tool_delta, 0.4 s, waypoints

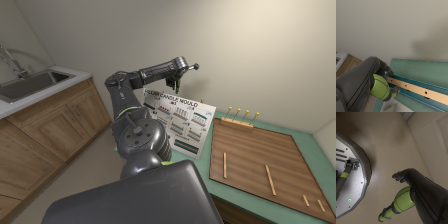R 196 990 -373, -74 67 1, 67 74 -8, 96, tips 15 -12 123, 21 106 124, 4 106 125, -13 107 122, -28 104 102. L 47 388 651, 4 100 1, 34 0 -94, 20, tips 15 -22 124, 15 -72 125, 6 -43 74, -10 -40 66, -21 -39 59. Base. Head 73 42. Camera 1428, 0 67 74, 100 0 0

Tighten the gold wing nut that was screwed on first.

R500500500t500500500i500500500r500500500 L612605510502506471501t500500500i500501500m500500500r500500500l500500500 B500500500
